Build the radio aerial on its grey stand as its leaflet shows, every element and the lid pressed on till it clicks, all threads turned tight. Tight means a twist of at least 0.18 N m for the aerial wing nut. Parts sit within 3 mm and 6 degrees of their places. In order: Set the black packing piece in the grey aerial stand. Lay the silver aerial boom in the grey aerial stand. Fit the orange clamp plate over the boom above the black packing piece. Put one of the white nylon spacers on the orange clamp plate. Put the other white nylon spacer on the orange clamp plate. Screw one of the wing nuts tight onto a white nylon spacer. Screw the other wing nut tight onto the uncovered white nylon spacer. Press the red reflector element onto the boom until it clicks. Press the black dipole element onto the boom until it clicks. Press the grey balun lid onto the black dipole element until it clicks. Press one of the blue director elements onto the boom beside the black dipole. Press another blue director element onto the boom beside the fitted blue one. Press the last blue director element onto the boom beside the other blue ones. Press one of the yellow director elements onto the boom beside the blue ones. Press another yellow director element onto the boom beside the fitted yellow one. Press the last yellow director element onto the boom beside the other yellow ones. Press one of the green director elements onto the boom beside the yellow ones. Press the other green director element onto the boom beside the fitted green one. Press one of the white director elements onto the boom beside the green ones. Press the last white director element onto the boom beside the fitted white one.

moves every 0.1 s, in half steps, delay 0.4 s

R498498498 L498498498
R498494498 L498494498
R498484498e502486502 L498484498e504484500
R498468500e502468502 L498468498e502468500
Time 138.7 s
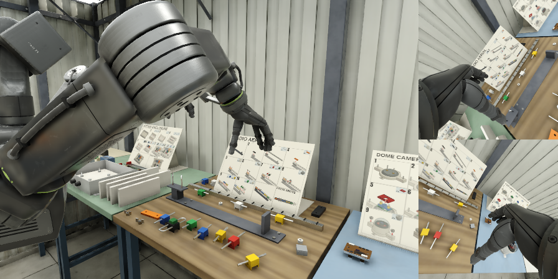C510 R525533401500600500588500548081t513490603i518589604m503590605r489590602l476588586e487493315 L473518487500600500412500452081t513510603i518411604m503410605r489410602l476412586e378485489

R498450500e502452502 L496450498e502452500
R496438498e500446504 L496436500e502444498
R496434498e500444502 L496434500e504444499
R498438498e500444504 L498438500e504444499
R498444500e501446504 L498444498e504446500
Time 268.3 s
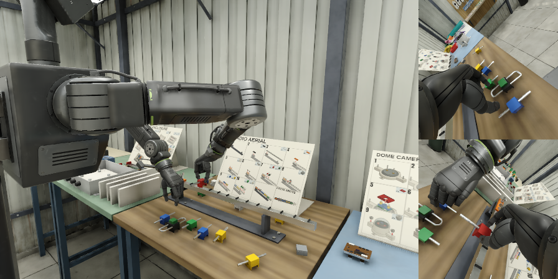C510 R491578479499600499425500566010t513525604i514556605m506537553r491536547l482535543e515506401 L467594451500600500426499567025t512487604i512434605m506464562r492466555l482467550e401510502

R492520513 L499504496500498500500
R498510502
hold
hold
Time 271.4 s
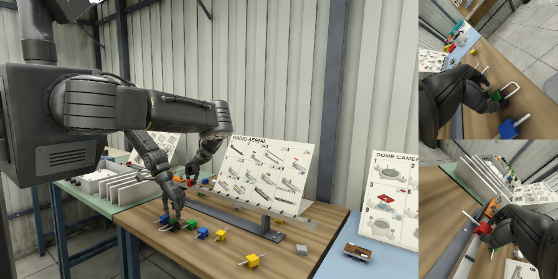C510 R483588496499600502425498566007t514529603i513558604m506537553r491536547l482535543e503517415 L468600445500600500424500565025t512487604i512434605m506464562r492466555l482467550e403516500

R498496502
R498494502
R498492502
R498492502
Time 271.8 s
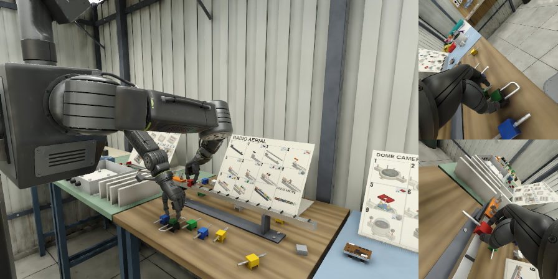C510 R483588497500600501425499566007t514529603i513558604m506537553r491536547l482535543e504516415 L468600445500600500424500565025t512487604i512434605m506464562r492466555l482467550e403516500

hold
hold
R496494501t502523490i504474491 L498510498t500495500i500506500
R494494503t500499500i500499500 L498520500
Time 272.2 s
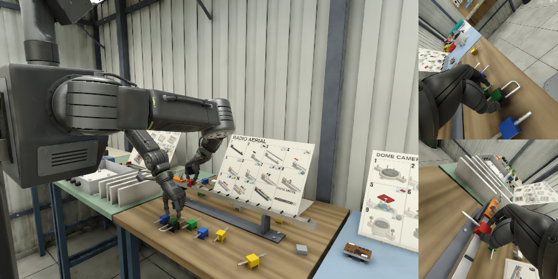C510 R483587496500600501425499566007t514529603i513558604m506537553r491536547l482535543e504515415 L469600446500600500424500565025t512487604i512434605m506464562r492466555l482467550e403516501

Ri501501500 L498526500500498500500i500506500
R496494501t501500499i501503500 L498522500t500496500i500506500
R496482500t500501499i500503500 L498514498t500496500i500506500
R496466500t500500499i500504500 Li500506500
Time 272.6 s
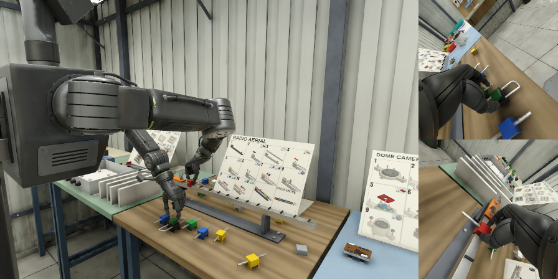C510 R482587497500600501425499566009t514526604i512557605m506537553r491536547l482535542e504515415 L469602446500600500424500565020t513484604i512438606m506464562r492466555l482467550e403517500

R496456498t500500499 Lt500496500i501506500
R498458498i500501500 Lt500496500i501506500
R498472498t499494500i500499500m500499504r500500503l501498502 Lt500499500i500502499
Rt499494501m500500505r500498505l501499504 Lt501494499i501508498
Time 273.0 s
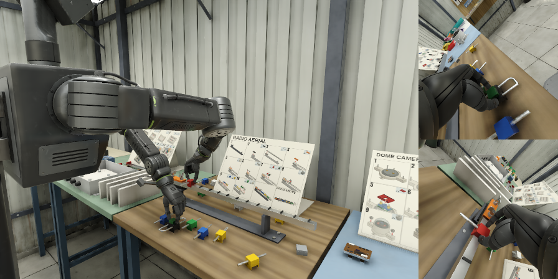C510 R482585497500600501425499566013t515523604i513561605m506537553r491536547l482535542e505513415 L469605446500600500424500565013t513480604i512445606m506464562r492466555l482467550e403519500

Rt498495501m499501506r500497504l500499503 Lt501487497i502514495m500500498r500500498l501499498
Rt499497501i500500501m499500505r500498504l500500505 Lt502482494i503518493m500500497
Rm500500504r500500503 Lr500500497
Rm500499503 Lt501481494i503518493m500500497l500500498
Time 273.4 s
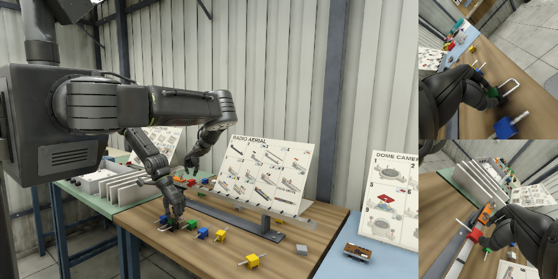C510 R482579497500600501425500566017t514520603i513561605m506537556r492536550l482533544e506509414 L469605446500600500424500565011t513479605i513448606m506464562r492466555l482467550e403519500

Rr500500502 Lr500500498
R499498496l500500501 Lm500500497r500500498l500500498
Rm500500501
Lt502481494m500500497r500500498l500499498
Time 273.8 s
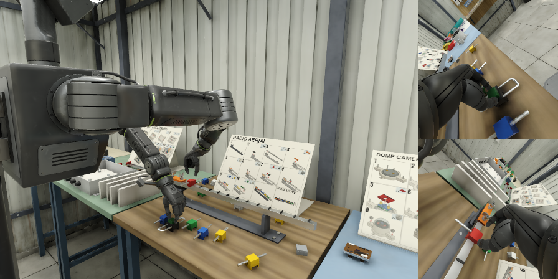C510 R482579497500600501425500566020t513517604i513562606m505537561r492534554l482533549e506509414 L469605446500600500424500565009t513478604i513449605m506464559r492466552l482466548e403519500

R499500496
Lm500500498r500500498l500499498
hold
hold
R504494482500504500500 Lm500499499r500499499l500499499
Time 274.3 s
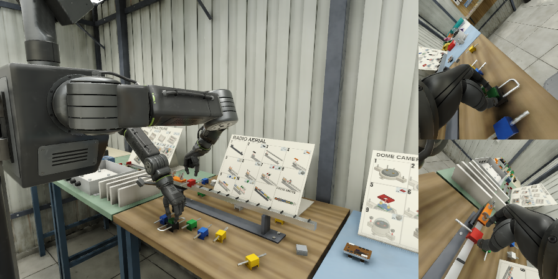C510 R482579497500600501425500566020t513517604i513562606m505536562r492534555l482533550e506509414 L469605446500600500424500565009t512478604i513449605m506464555r492467550l482466545e403519500

R513490463500510500500
R524484438500516500500
R532480417500520500500 L498496498
R541476398500526500500 L500482500t503481494r500499499
R547472383500530500500 L505464507
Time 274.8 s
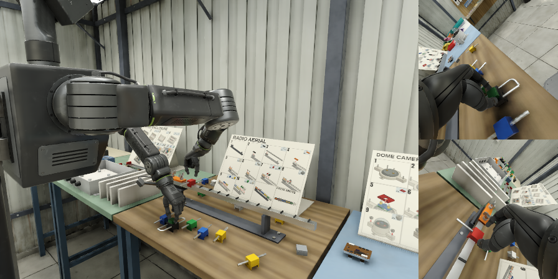C510 R483579495500600501426500568020t513517604i513562606m505536562r492534555l482533550e508508411 L469605446500600500424500565009t512478604i513449605m506463553r492466548l482465543e403519500

R550470373498532502500 L517446524
R549468367498534502500 L531434544e495450509
R551468365498534502500 L544422566e487464510
R551468365498534502500 L552414581e478484511
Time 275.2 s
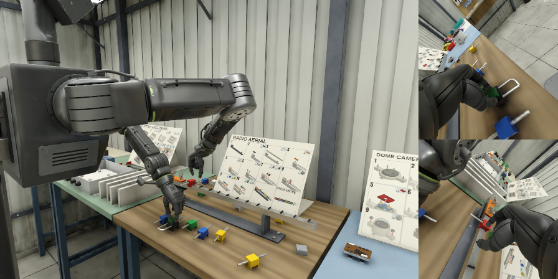C510 R490575479501600502437499577020t513517604i513562606m505536562r492534555l482533550e517498397 L469602447500600500424500565009t513478604i513449605m506463553r492465547l482464543e403517500

R551470367498534502500e504448370 L557410592e483490510
R549470369496534500500e502484351 L558414598e489498505
R548472373496534500500e499524333 L556426602500502498500e502506500
R545472381498532500500e491560328 L551444605e513512496
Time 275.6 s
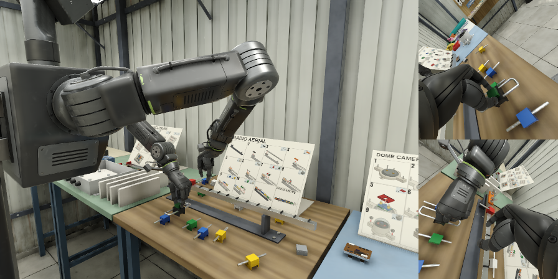C510 R499570456500600501454499589020t513517604i513562606m505536562r492534555l482533550e522485375 L476590457500600500424500565009t513478604i513449605m506463553r492465547l482464543e402510502

R541476396498528500500e481574342 L542470600e517520492
R533480415498522500500e474578372 L532492587500502500500e522526487
R524486436496516500500e475564410 L519512559e522528487
R518490456496512500500 L508522535e518522488
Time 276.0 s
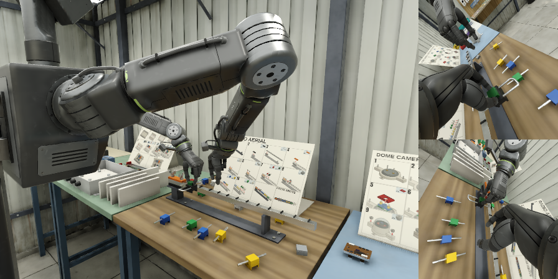C510 R507565434500600501472499596020t513517604i513562606m505536562r492534555l482533550e521486347 L486577474500600500424500565009t513478604i513449605m506463553r492465547l482464543e401510502

R509494475
R503496488 L498510504
L498502500
hold
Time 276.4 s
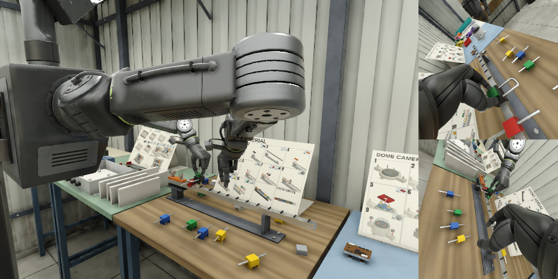C510 R512562422500600500483500599020t513517604i513562606m505536562r492534555l482533550e517497328 L491577486500600499425500566009t513478604i513449605m506463553r492465547l482464543e404514500

hold
R498498500
hold
hold
hold
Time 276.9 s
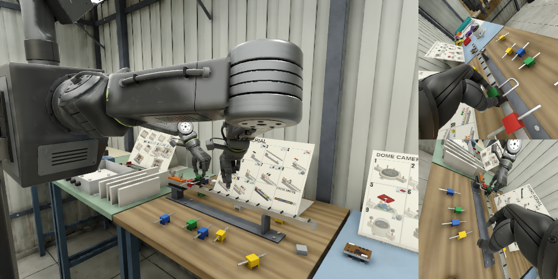C510 R513562420500600500485500599020t513517604i513562606m505536562r492534555l482533550e516498326 L492579487500600500425500566009t513478604i513449605m506463553r492465547l482464543e404515500

hold
R496498501 L496498501
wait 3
R496498500
hold
L498500498
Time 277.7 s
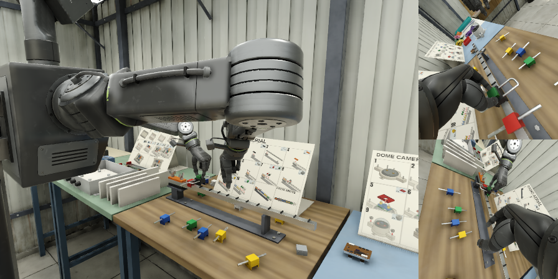C510 R513562421500600500485500599020t513517604i513562606m505536562r492534555l482533550e516498327 L491579487500600500425500566009t513478604i513449605m506463553r492465547l482464543e404515500

L500508498500498498500
L500514498
L500518500
L500516500500500498500
L498516500
L496514500
hold
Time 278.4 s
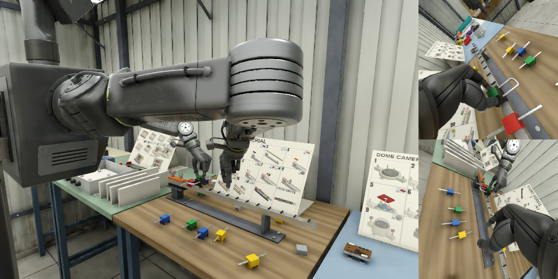C510 R513562421500600500485500599020t513517604i513562606m505536562r492534555l482533550e516498327 L492580487500600500424500565009t513478604i513449605m506463553r492465547l482464543e405516500

hold
Lt501482495r499499500
hold
hold
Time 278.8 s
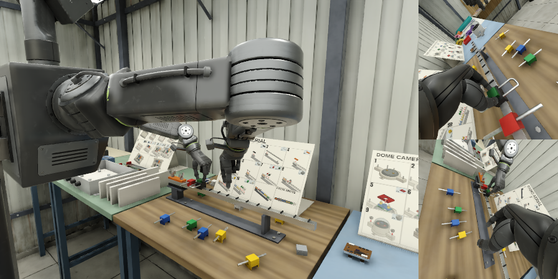C510 R513562421500600500485500599020t513517604i513562606m505536562r492534555l482533550e516498327 L492583487501600500424501565009t513478604i513449605m506463553r492465547l482464543e405518499

L494500503t503470488i506529486l500501500
L489502505t506458476i510540472
L489508507t506456474i510541469
L491514505t506457473i511544467
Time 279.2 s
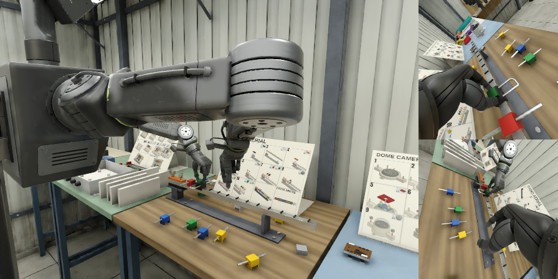C510 R513562421500600500485500599020t513517604i513562606m505536562r492534555l482533550e516498327 L492583487501600500424501565009t513478604i513449605m506463553r491464547l482464543e405518499

L494520503t506460475i511546466
L494524501t506462476i511547467
L496528501t506465478
L496532501t507463476
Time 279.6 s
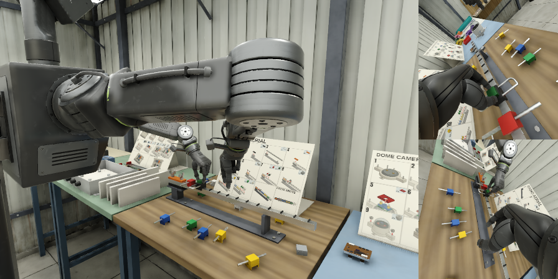C510 R513562421500600500485500599020t513517604i513562606m505536562r492534555l482533550e516498327 L492584488501600500424501565006t513473603i513446606m506463553r491464547l481465543e404519500

L496532501
hold
L496522500
L496514500
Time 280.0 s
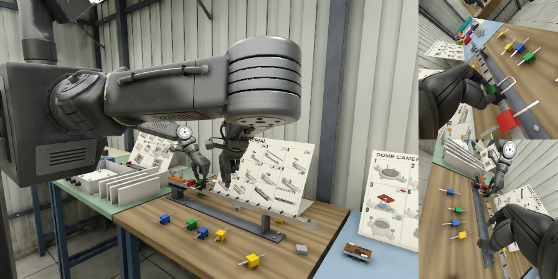C510 R512562420500600500485500599020t513517604i513562606m505536562r492534555l482533550e516498327 L491584488502600500424502565005t513471602i512443605m506463553r491464547l481465543e404520499

L496506500
L496500500503500504500
L496496500
L496492498
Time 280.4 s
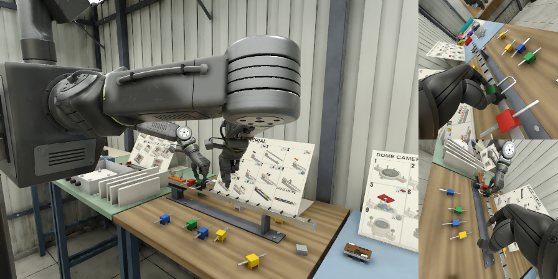C510 R512562421500600500485500599020t513517604i513562606m505536562r492534555l482533550e516498327 L491584488503600499424503565005t513471603i512443605m506463553r491464547l481465543e404520499

hold
hold
hold
R506494485t500497500i500503500e494516483 L499494496t504471484i508541479
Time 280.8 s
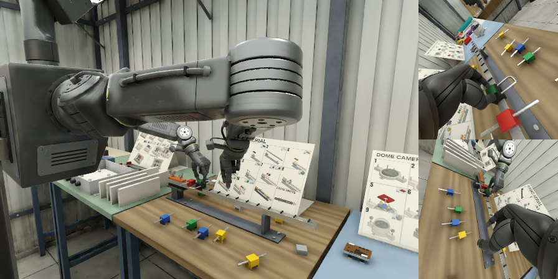C510 R513562421500600499485500599020t513517604i513562606m505536562r492534555l482533550e516498327 L491584488502600499424502565005t513470602i512443605m506463553r491464547l481465543e403519500

R518492472t500496500i500504500e488530470 L500496496t501489496i502515496
R530488455 Lt500501500i500499500
R534488450 L499492496i500497500
R530488455 L496476498t500499499i500496500e502482502
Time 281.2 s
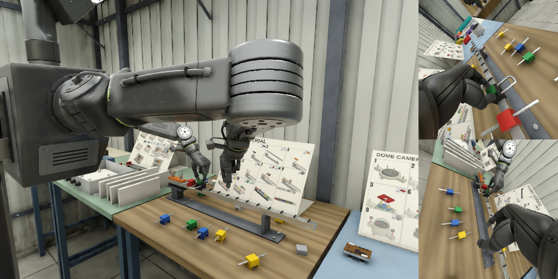C510 R513562421500600499484500599020t513517604i513562606m505536562r492534555l482533550e516499326 L491584488501600500424501565005t513470602i512443605m506463553r491464547l481465543e403519500

R522492467500500500500 L488458500500498500500t500499499i500497500e489468511
R512494481 L459450509500490500500t500505500i500494500m500500501r500501501l500500501
L423452517500480500500t500512501i500492500m500501505r500500503l501502502
L386458524500470500500t500512502i500494500m499500505r500501503l501501504
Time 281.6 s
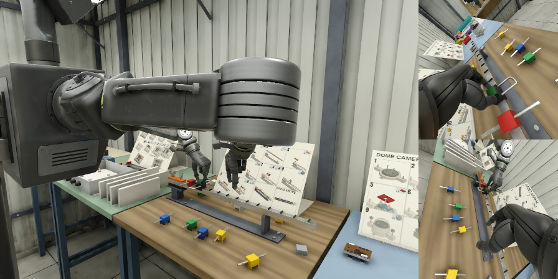C510 R518560414500600500485500599026t513513604i513565606m505537562r492534555l482533550e511505318 L491583488501600500424501565010t512475604i512442606m506463553r491464547l481465543e404518500

L359464529498464502500t500508501i500498500m499500505r501502504e360442539
R494498499 L345468529498460502500m500500505r500501505l500500502e348442525
L341470529498458502500t500502500r500501504l500500501e343450511
L343470529498458502500m500500503r500500503l500500501e333462495
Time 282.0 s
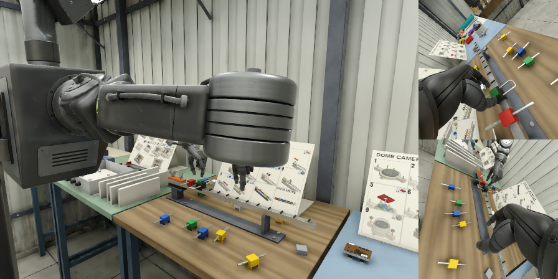C510 R521559410499600500485500599026t513513604i513566606m505537562r492534555l482533550e510507316 L484575489501600501420500559019t513481604i512435606m506463556r491465549l482466544e392510506

L343468529498458502500l500500501e331476479
L347470529498460502500r500500501l500500501e335490463
L351472528498462502500l500500501
L370476526498466502500l500500501
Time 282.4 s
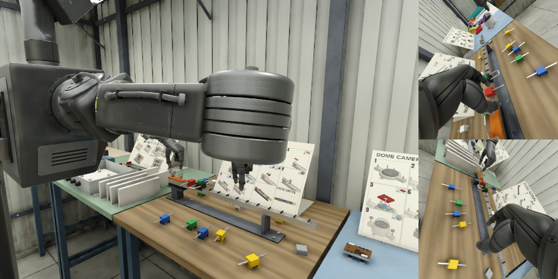C510 R520559411500600500485500599026t513513604i513566606m505537562r492534555l482533550e509507316 L458570495501600501408501539025t512486604i512434606m506463562r492466554l482467547e364500509

L391480521500472504500
L419486516500478504500l501500501
L442490511500484502500
L467494506
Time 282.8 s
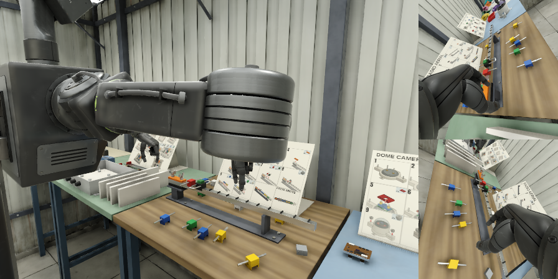C510 R520559411500600500485500599026t513513604i513566606m505537562r492534555l482533550e510507316 L433564500501600500401501516026t512487604i512434606m505463562r492466555l482467548e335500501

hold
Ll500501501
L498500500
hold
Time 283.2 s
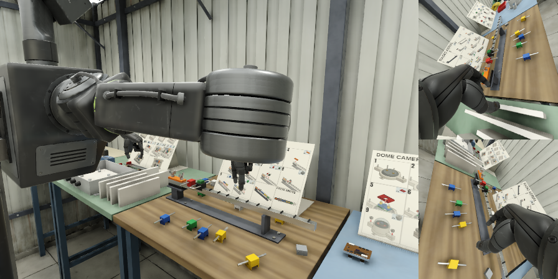C510 R520559411500600500485500599026t513513604i513566606m505537562r492534555l482533550e510506316 L419562503501600500400501503026t512487604i512434606m505463562r492466555l482467549e323503494

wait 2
R500498498
L498500498
hold
R500500498
hold
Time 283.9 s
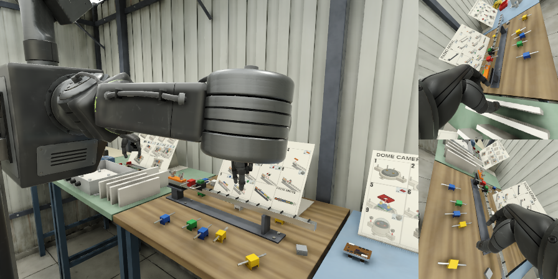C510 R520559411500600500485500599026t513513604i513566606m505537562r492534555l482533550e510506316 L418562503500600500400500502026t512487604i512434606m505463562r492466555l482468550e323503494

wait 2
B500496500
B500484501
B499470502
B499461503
L512494487502500502500 B499461503
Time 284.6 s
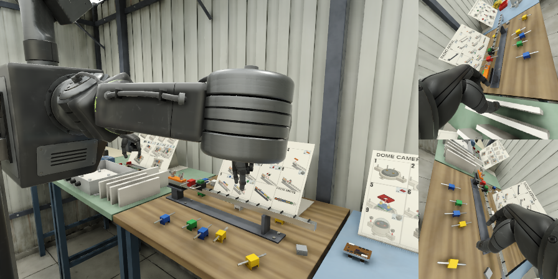C510 R521559410500600500485500599026t513513604i513566606m505537562r492534555l482533550e510506316 L418562503500600500400500502026t512487604i512434606m505463562r492466555l482468550e323503494

B500471502
B500487501
hold
hold
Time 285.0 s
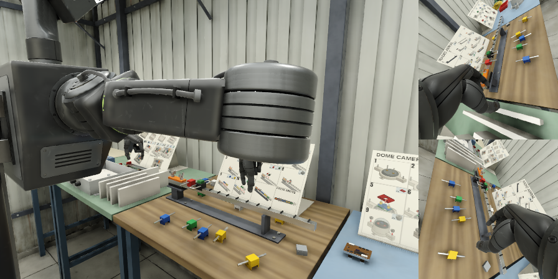C510 R530559403500600500484500599026t513513604i513566606m505537562r492534555l482533550e521507307 L427562495500600500400500502026t512487604i512434606m505463562r492466555l482468550e333503484

hold
hold
hold
hold
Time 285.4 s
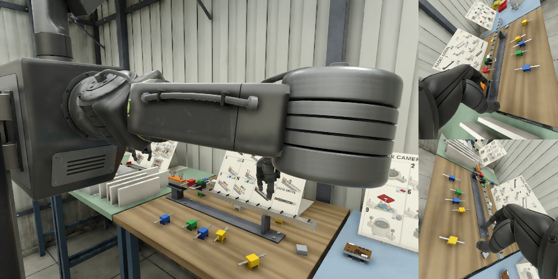C510 R534559400500600500484500599026t513513604i513566606m505537562r492534555l482533550e524506306 L431562491500600500400500501026t512487604i512434606m505463562r492466555l482468550e335503481

hold
hold
hold
hold
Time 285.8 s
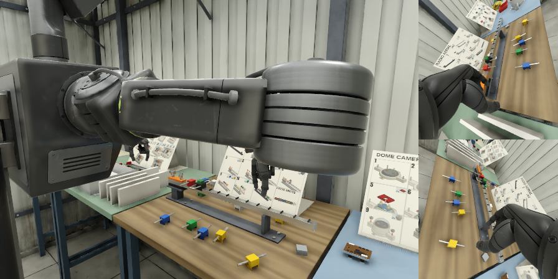C510 R534559399500600500484500599026t513513604i513566606m505537562r492534555l482533550e523506306 L431562491500600500400500501026t512487604i512434606m505463562r492466555l482468550e336503482

hold
hold
hold
hold
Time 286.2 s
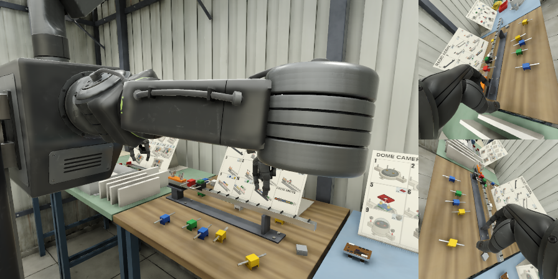C510 R533559400500600500484500599026t513513604i513566606m505537562r492534555l482533550e523506306 L430562492500600500400500501026t512487604i512434606m505463562r492466555l482468550e335503482

hold
hold
hold
hold
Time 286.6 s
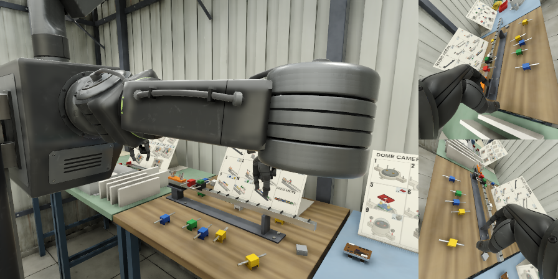C510 R534559400500600500484500599026t513513604i513566606m505537562r492534555l482533550e523506306 L431562491500600500400500501026t512487604i512434606m505463562r492466555l482468550e335503482

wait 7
Re502498500
hold
Re502498500
Re502498502
Re502498502
Re502498500
Re502500500
Re502500500
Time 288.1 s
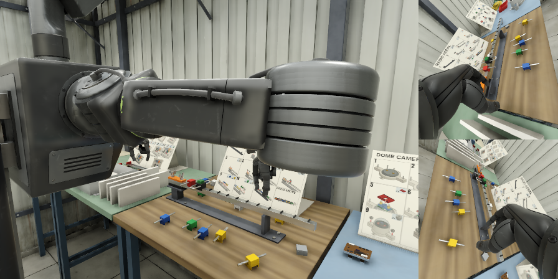C510 R534559400500600500484500599026t513513604i513566606m505537562r492534555l482533550e523506306 L430562491500600500400500501026t512487604i512434606m505463562r492466555l482468550e335503482

Re502500500
Re502498502
Re502498502
Re502498502
Re502500500
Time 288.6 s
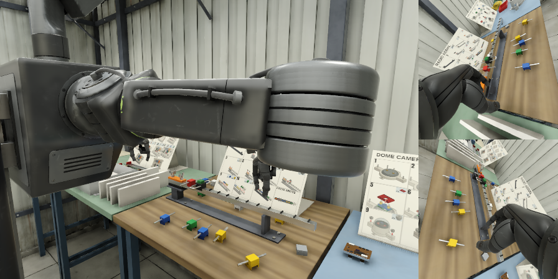C510 R534559400500600500484500599026t513513604i513566606m505537562r492534555l482533550e523506306 L430562491500600500400500501026t512487604i512434606m505463562r492466555l482468550e335503482

Re502500500
R498498498500502500500t500497500i500503500e502500500
R502498500500510502500e502498500
R504500502500520504500t500497500e502498500
R509500505499534506500e502500500
R509498505501540510500e500480500
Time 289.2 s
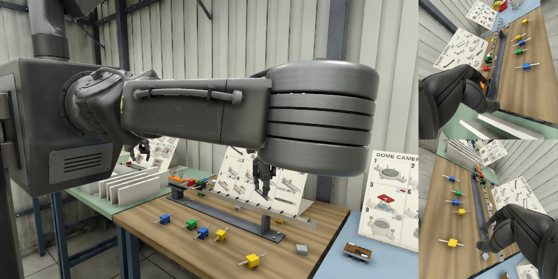C510 R534559400500600500484500599026t513513604i513566606m505537562r492534555l482533550e523506306 L431562491500600500400500501026t512487604i512434606m505463562r492466555l482468550e335503482

R509498507501542510500e498498498 Le500500500
R509498507501542508500e498488498
R509502509499546506500e497498496
R512498514499562506500e497478496 Le500506500
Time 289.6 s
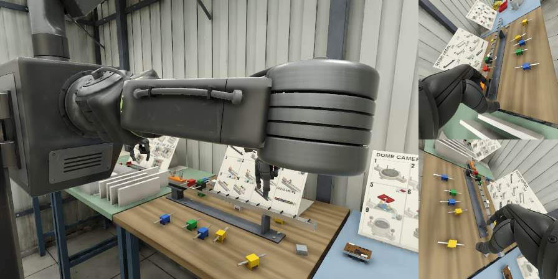C510 R535559401496600500500500600030t513510604i513568606m505537562r492534555l482533550e523506305 L430562491500600500400500501026t512487604i512434606m505463562r492466555l482468550e336503482

R514498518497580506500e495466491
R511498522493594505500e503394510 Le498514498
R511496524488610502500
R503494525480618498500 Le498518498
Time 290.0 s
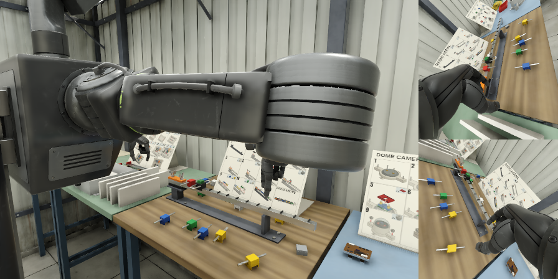C510 R538559401486599505514497599030t513510604i513568606m505537562r492534555l482533550e523504305 L431561491500600500400500501026t512487604i512434606m505463562r492466555l482468550e336501482

R502494529474630497500 Le498516500
R501492536463634493500
R508492545456648495500e469142875 Le498514500
R520500563448656498500e484160899
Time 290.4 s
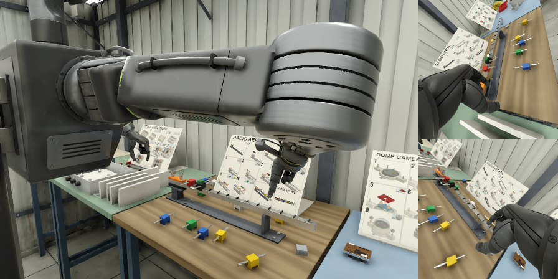C510 R543560403471593523537489592030t513510604i513568606m505537562r492534555l482533550e523499305 L431562491500600500400500501026t512487604i512434606m505463562r492466555l482468550e336500482

R519522607441654501500e510202935 Le498516502
R494544693439634506500e553268982
R460586769445616517500e587358997 Le501490504
R432636800456602527500e598456962
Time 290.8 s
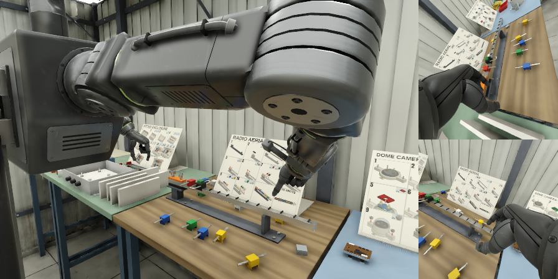C510 R551556392474585546571485569030t513510604i513568606m505537562r492534555l482533550e516488298 L431562492500600500400500501026t512487604i512434606m505463562r492466555l482468550e336503481

R418664770472594533500e588540876
R426650686486580529500e564588748
R467586589500562516500e538584616
R509518523508538503500e520548531
